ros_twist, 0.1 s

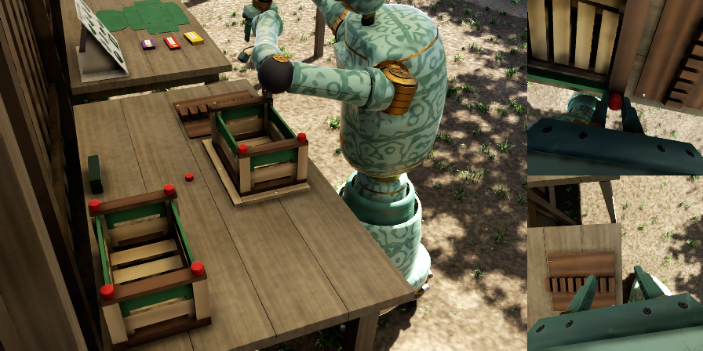R 411 -345 230, 12 -24 -96, -90 -43 -1, 66. L 404 -38 162, 0 0 -100, 25 -97 0, 23. Base. Camera 554 1379 869, -8 -81 -59, -100 10 0

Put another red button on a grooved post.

right_twist: {linear: {x: 0.000, y: 0.000, z: 0.000}, angular: {x: 0.00, y: 0.00, z: 0.00}}
right_gripper: {position: 0.066}
left_twist: {linear: {x: 0.002, y: -0.001, z: -0.023}, angular: {x: 0.00, y: 0.00, z: 0.00}}
left_gripper: {position: 0.000}
cmd_vel: {linear: {x: 0.000, y: 0.000}, angular: {z: 0.00}}
